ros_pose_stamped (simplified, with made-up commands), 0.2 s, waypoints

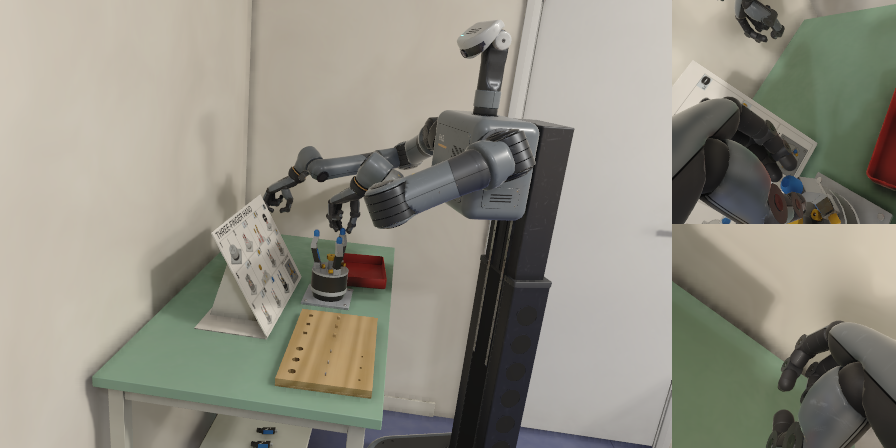R 527 -479 169, -1 0 -100, 94 -33 -1, 7, tips 17 30 107, 25 63 109, 6 44 75, -13 40 67. L 354 -181 214, -1 4 -100, -67 74 4, 21, tips 17 -28 124, 25 -66 125, 6 -66 125, -13 -40 66. Base. Camera 692 1313 679, -20 -94 -29, -98 18 8
right_pose: {position: {x: 0.5274, y: -0.4787, z: 0.1691}, orientation: {x: -0.817, y: -0.577, z: 0.004, w: 0.004}}
right_gripper: {position: 0.0069}
right_thumb: {thumb_x: 0.0170, thumb_y: 0.0298, thumb_z: 0.1073}
right_index: {index_x: 0.0254, index_y: 0.0629, index_z: 0.1086}
right_middle: {middle_x: 0.0056, middle_y: 0.0435, middle_z: 0.0746}
right_ring: {ring_x: -0.0131, ring_y: 0.0404, ring_z: 0.0666}
left_pose: {position: {x: 0.3539, y: -0.1814, z: 0.2142}, orientation: {x: -0.362, y: 0.932, z: 0.023, w: 0.002}}
left_gripper: {position: 0.0208}
left_thumb: {thumb_x: 0.0170, thumb_y: -0.0284, thumb_z: 0.1236}
left_index: {index_x: 0.0252, index_y: -0.0656, index_z: 0.1245}
left_middle: {middle_x: 0.0056, middle_y: -0.0656, middle_z: 0.1250}
left_ring: {ring_x: -0.0131, ring_y: -0.0404, ring_z: 0.0661}
base: {forward: 0.0000, left: 0.0000, turn_left: 0.000}

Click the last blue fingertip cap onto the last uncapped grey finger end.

right_pose: {position: {x: 0.5272, y: -0.4789, z: 0.1692}, orientation: {x: -0.817, y: -0.577, z: 0.004, w: 0.004}}
right_gripper: {position: 0.0062}
right_thumb: {thumb_x: 0.0169, thumb_y: 0.0299, thumb_z: 0.1073}
right_index: {index_x: 0.0247, index_y: 0.0622, index_z: 0.1095}
right_middle: {middle_x: 0.0056, middle_y: 0.0435, middle_z: 0.0747}
right_ring: {ring_x: -0.0131, ring_y: 0.0404, ring_z: 0.0667}
left_pose: {position: {x: 0.3535, y: -0.1818, z: 0.2210}, orientation: {x: -0.362, y: 0.932, z: 0.016, w: 0.014}}
left_gripper: {position: 0.0207}
left_thumb: {thumb_x: 0.0162, thumb_y: -0.0280, thumb_z: 0.1236}
left_index: {index_x: 0.0247, index_y: -0.0648, index_z: 0.1246}
left_middle: {middle_x: 0.0056, middle_y: -0.0657, middle_z: 0.1250}
left_ring: {ring_x: -0.0133, ring_y: -0.0401, ring_z: 0.0658}
